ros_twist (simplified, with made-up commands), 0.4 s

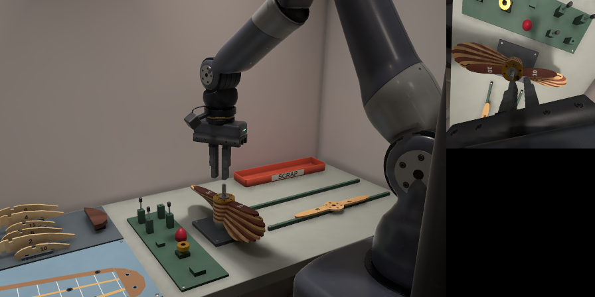R 503 102 134, 0 1 -100, 82 57 0, 15. Base. Camera -277 539 476, 83 -47 -30, -50 -87 0

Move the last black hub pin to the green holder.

twist: {linear: {x: -0.004, y: -0.018, z: -0.076}, angular: {x: 0.00, y: 0.00, z: 0.00}}
gripper: {position: 0.015}
cmd_vel: {linear: {x: 0.000, y: 0.000}, angular: {z: 0.000}}
